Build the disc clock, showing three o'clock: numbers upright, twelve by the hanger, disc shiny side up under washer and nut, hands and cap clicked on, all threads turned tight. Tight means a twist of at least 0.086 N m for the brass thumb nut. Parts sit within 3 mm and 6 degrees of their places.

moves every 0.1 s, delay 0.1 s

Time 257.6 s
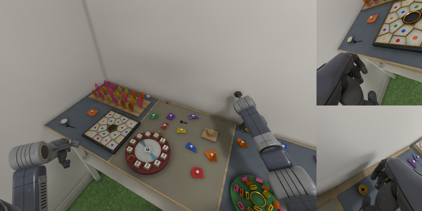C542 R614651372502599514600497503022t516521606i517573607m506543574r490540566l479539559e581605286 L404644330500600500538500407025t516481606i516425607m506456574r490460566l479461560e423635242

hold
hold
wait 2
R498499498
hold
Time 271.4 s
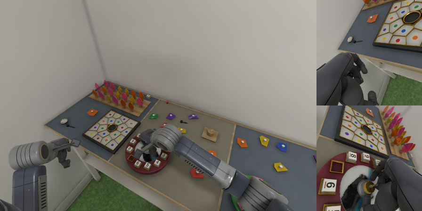C542 R486649343498600502434497575018t517523607i517570608m506543574r490540566l479539559e565616283 L404643330500600500538500407025t516481606i516425607m506456574r490460566l479461560e423635242

R498500502500453501500
R498499502500452501500
R497499501500452501500t501505500i500496500
R497500500500451500500t501510500i500495500
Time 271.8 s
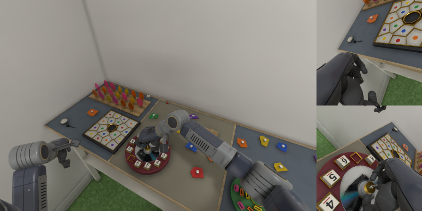C542 R486649343497600500401497514018t517523607i517570608m506543574r490540566l479539559e565607291 L404643330500600500538500407025t516481606i516425607m506456574r490460566l479461560e423635242

R497500500500450500500t501508500i500495500
R497499500500464501500t500500499i500495500
Ri500497498
R498501501501512500500t499505496i501494496m500500498r500501498l500500498
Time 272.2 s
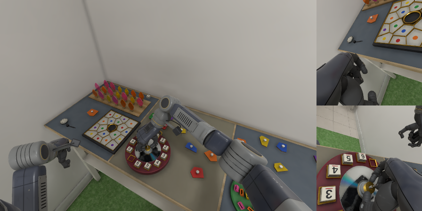C542 R486649343497600498413496450011t518528608i517565608m506543574r490540566l479539559e550596300 L404643330500600500538500407025t516481606i516425607m506456574r490460566l479461560e424635242

R500502501500535499500t500511495i502491495m500500497r500500497e549525481
R501502500500547499500t501512495m500500497l501500497
R500502500500549500500t502512495i502489496m500500497r500500497
R500502500500548500500t502512495i502488496m500500497r500500497l501501497
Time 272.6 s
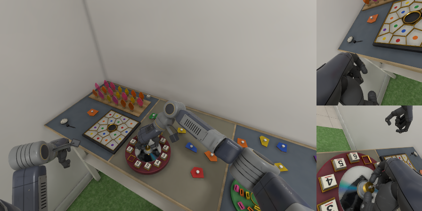C542 R486649343497600499401497489010t517528606i518564607m506543571r490540563l479539557e561603295 L404643330500600500538500407025t516481606i516425607m506456574r490460566l479461560e423635242

R499502499500547500500m500500497
R499502499500546499500m500500497r500500497l500500498
R499502499499546499500m500500497l500500498
R499503499500547499500
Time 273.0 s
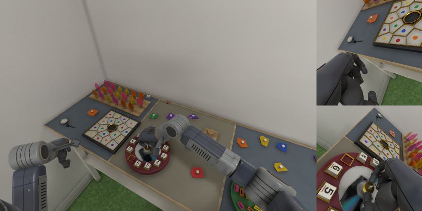C542 R486649343496600502417496556010t517529607i518564607m506543568r490540560l479540554e568612286 L404643330500600500538500407025t516481606i516425607m506456574r490460566l479461560e423635242

R499503499500549499500m500500497r500501498l500501498e487516487
R499503498499552499500
R499503498499556499500
R499503499499558498500m500501499r499501499l500501499e461499507
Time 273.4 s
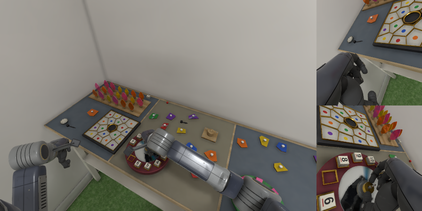C542 R486649343498600503476497597010t517529607i518564608m506543564r490541558l479540552e559618283 L404643330500600500538500407025t516481606i516425607m506456574r490460566l479461560e423635242

R499503499499559498500
R498503499500559498500
R498503499500558498500t502512494m500501499r500501499e454482507
R498503499499556499500
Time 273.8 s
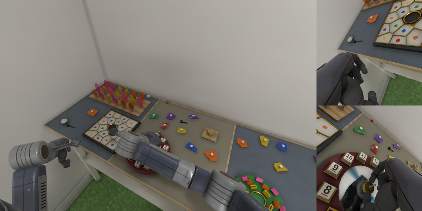C542 R486649343500600503558497581010t517529607i518564608m506544563r490541557l478541551e536614288 L404643330500600500538500407025t516481606i516425607m506456574r490460566l479461560e423635242

R497503500499552499500
R497503500499536499500
hold
R497503501499503500500
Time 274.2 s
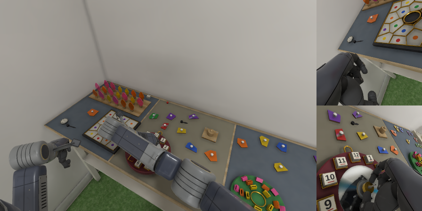C542 R487649342503600501597497523011t518529607i518564607m506545562r490542556l478541551e516602289 L405644330500600500538500407025t516481606i516425607m506456574r490460566l479461560e424635242

hold
hold
Rt501511495i501490496r500501500
Rt500505498i500495498
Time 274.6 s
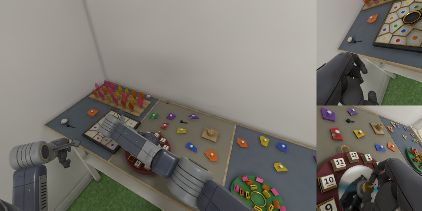C542 R486649342503600500598497519011t518529607i518564607m506545562r490542556l478541551e515600289 L404643330500600500538500407025t516481606i516425607m506456574r490460566l479461560e424635242

Rt500499500i501500500r500499500
Rt500498500i501502500r500499500
Rt500496501i500503500
Rt499495501i499504500
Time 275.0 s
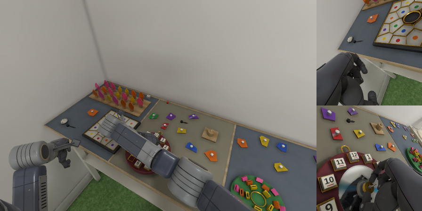C542 R486649342503600500598497520012t518528607i519565607m506545562r490542556l478541551e515600289 L404643330500600500538500407025t516481606i516425607m506456574r490460566l479461560e424635242

Rt499496500i499504500m500499504r500499502l500499502
Rt499499499i499503500m500499506r500499506l501498505
Rm500500507l500499504
R499501501501485500500m500500506
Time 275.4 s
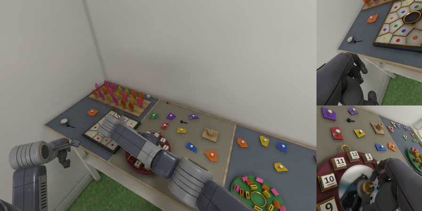C542 R486649342503600500598498520019t517523607i518569608m506544566r490541559l478540553e515601289 L404643330500600500538500407025t516481606i516425607m506456574r490460566l479461560e424635242

R499500501501464500500m500500505r500500502l500500502
R500500501500451500500m500499504r500500502e562535497
R499500501500446500500r500500502
R498501500500443500500r500500502l500500502e568526490
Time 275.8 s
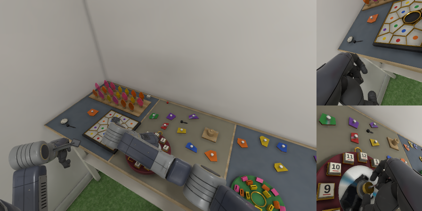C542 R487649343502600502580497560018t517524607i517570608m506544573r490541563l478540557e528610288 L405643330500600500538500407025t516481606i516425607m506456574r490460566l479461560e424635242

R497501500501442500500m500500501r500500502
R496500500501442500500
R496499501500442501500l501500501e560510483
R497499502500443501500e554502487
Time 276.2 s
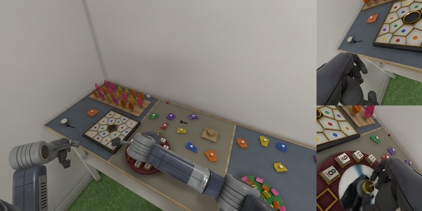C542 R487650343500600503506497600018t517524607i517570608m506543574r490541565l478540558e551618284 L404644330500600500538500407025t516481606i516425607m506456574r490460566l479461560e424635242

R498499502501447501500
R498500502501451501500
R498500502500453501500
R498500502500454501500
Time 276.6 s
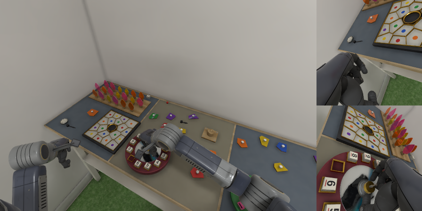C542 R486649343498600502432497573018t517524607i517570608m506543574r490541566l479540559e566615284 L404643330500600500538500407025t516481606i516425607m506456574r490460566l479461560e423635242

R498500502500454501500
R497499502500453501500
R497499501500453500500t500505500i500496500
R497500501500452500500i500495500
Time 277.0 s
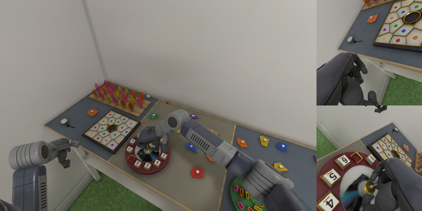C542 R486650343497600500401497513018t517524607i517570608m506543574r490541566l479540559e566607292 L404643330500600500538500407025t516481606i516425607m506456574r490460566l479461560e423635242

R497500500500451501500
R497499500500464501500i500495500
Rt500497499i501495500
R499501501501512500500t499499499i500499500e528509494
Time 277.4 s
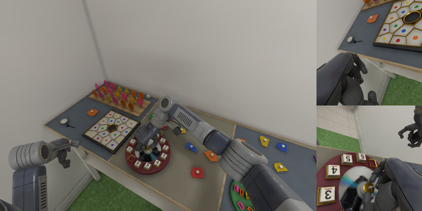C542 R485649343497600498413496450012t518527607i517565608m506543574r490541566l479540559e550596300 L404644330500600500538500407025t516481606i516425607m506456574r490460566l479461560e424635242

R501502501500535499500t500505498i501497498m500500498r500500499l500500499
R501502500500547499500t500510497i501492496m500500497r500500497l500500497
R500501501500548500500t501512496i502489495m500500497
R500501501500547500500m500500497r500500497
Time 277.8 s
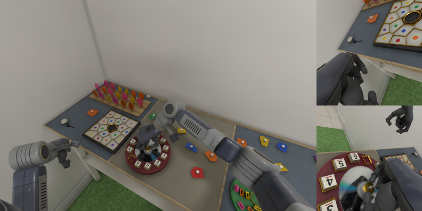C542 R485649343497600499401497488010t517528606i518564607m507543573r490541565l479540558e561602296 L404643330500600500538500407025t516481606i516425607m506456574r490460566l479461560e424635242

R500502501500546500500t501512495i502487494m500500497r500500497l501501498
R500502500500546500500m500500497l501501498
R500502500500546500500m500500497r500500497l501501498
R500502500499547500500i503486493m500500497l500500498e498518484
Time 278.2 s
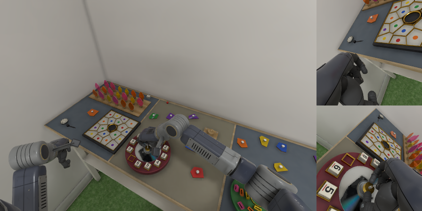C542 R486649343497600502416496554010t517529606i518564608m507543569r490541561l479540555e569611287 L404644330500600500538500407025t516481606i516425607m506456574r490460566l479461560e424635242

R500502500499548500500m500500497r500501497l500500498
R500502499500552499500
R499502499500556499500m500500497r500501498l500501498e468507500
R499502499499559499500
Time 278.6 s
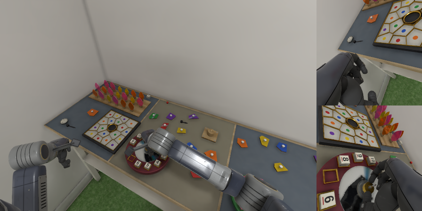C542 R486649343498600503473497596010t517529607i519564608m507544565r490541558l479541553e560617284 L404643330500600500538500407025t516481606i516425607m506456574r490460566l479461560e423635242

R499502499499559499500m500501498r499501499
R499502499499559499500e455488508
R499502499499558499500
R498502500500555499500
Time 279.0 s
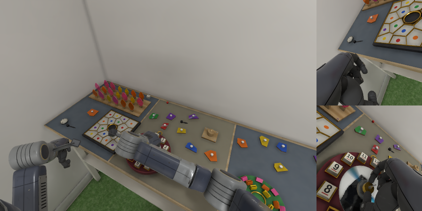C542 R487649343501600502557498582010t517529607i519564608m507544563r490542557l478542551e537613288 L404643330500600500538500407025t516481606i516425607m506456574r490460566l479461560e424635242

R498502500500552499500
R497502500500537500500
R498502500500517500500
hold
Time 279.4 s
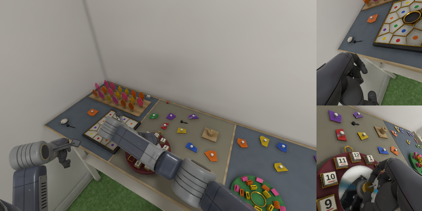C542 R487649342503600501597497523010t518529607i519564608m507544563r490542557l478542551e516601289 L405644330500600500538500407025t516481606i516425607m506456574r490460566l479461560e424635242

hold
Ri501487493r500501499
Rt500506497i500494497
Rt499500500i501500500r500499500
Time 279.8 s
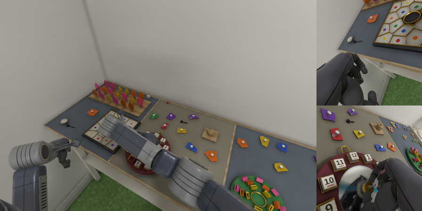C542 R486649342502600501598497519010t518529607i518564608m507544563r490542556l478542551e515601289 L405643330500600500538500407025t516481606i516425607m506456574r490460566l479461560e424635242

Rt499498500i501502500r500499500
R498503501t499497500i501503500
Rt500495500i500504500
Rt499495500i499505500m500499503r500499502l500499502
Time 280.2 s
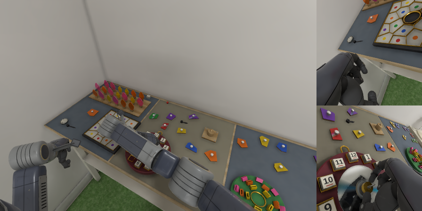C542 R486649342503600501598497520013t518527607i519565608m507544563r490542556l478542551e515601289 L404643330500600500538500407025t516481606i516425607m506456574r490460566l479461560e424635242

Rt499498500m500499506r500499506l500499503
Ri498502499l501497504
R498501501500487500500m500500506l501499505
R499501501500466500500m500500506r500500502l500500503e548530501
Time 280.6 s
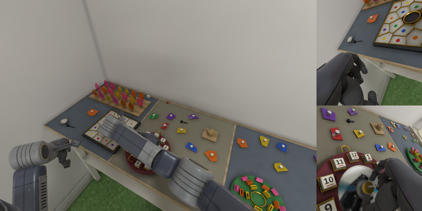C542 R487649342503600501598497520018t517523607i518570608m507543568r490541561l478540554e515601289 L404644330500600500538500407025t516481606i516425607m506456574r490460566l479461560e424635242

R500501501500452500500r500500502l500500503
R499502500500446500500r500500502
R498501501501443500500r500500502l500500502e568526491
R497500501501442500500r500500502
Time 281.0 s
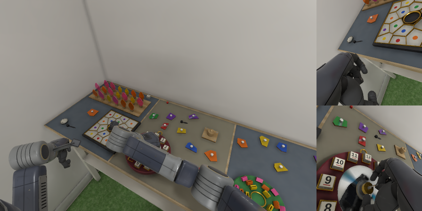C542 R487650343502600502567498574018t517524607i517570607m507543574r490541564l478539558e534612288 L404643330500600500538500407025t516481606i516425607m506456574r490460566l479461560e424635242

R496500500500442500500
R497500500500442500500l501500501e561510483
R497499501501443501500
R497499502501447501500
